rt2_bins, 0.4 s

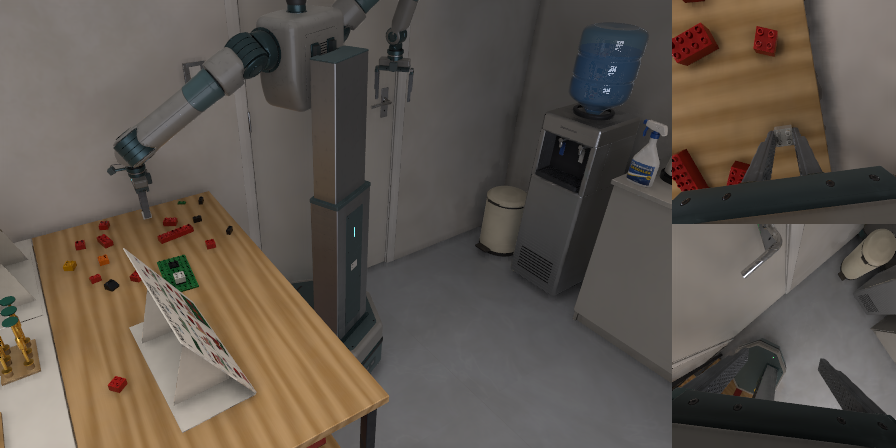R -42 -538 326, 0 0 -100, -95 -31 0, 128. L 532 388 20, 1 0 -100, 88 -48 1, 30. Base. Camera -1020 1406 1030, 46 -71 -53, -84 -55 0

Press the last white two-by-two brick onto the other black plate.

0 128 128 128 128 128 128 0 120 132 151 128 128 123 255 128 128 128
